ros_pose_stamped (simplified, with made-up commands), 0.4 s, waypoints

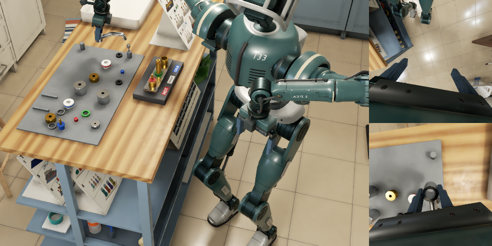R 235 -717 121, 12 -17 -98, -80 -60 1, 35. L 343 236 257, 0 0 -100, 0 100 0, 110. Base. Camera 1301 892 1485, -49 -50 -71, -71 70 0
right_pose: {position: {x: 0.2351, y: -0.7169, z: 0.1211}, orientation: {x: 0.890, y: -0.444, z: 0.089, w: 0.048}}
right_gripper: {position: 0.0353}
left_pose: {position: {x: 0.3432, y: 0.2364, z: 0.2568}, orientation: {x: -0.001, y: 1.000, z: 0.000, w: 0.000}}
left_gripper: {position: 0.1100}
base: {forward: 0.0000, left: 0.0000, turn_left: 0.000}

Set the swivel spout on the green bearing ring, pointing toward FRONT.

right_pose: {position: {x: 0.1866, y: -0.5819, z: 0.1647}, orientation: {x: 0.921, y: -0.381, z: 0.079, w: 0.034}}
right_gripper: {position: 0.0274}
left_pose: {position: {x: 0.3432, y: 0.2365, z: 0.2569}, orientation: {x: -0.001, y: 1.000, z: 0.000, w: 0.000}}
